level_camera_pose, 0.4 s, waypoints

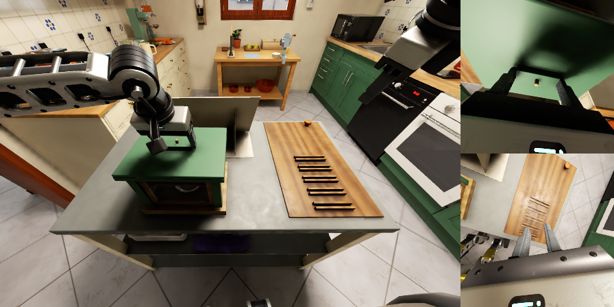R 298 140 316, 7 93 36, 81 -27 53, 28. L -145 280 314, -1 95 32, -100 -1 1, 80. Base. Head -5 46. Camera 507, 0 71 70, 100 0 0
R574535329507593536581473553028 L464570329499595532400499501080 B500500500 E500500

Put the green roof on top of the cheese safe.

L463571328500594533400499501070 E501500
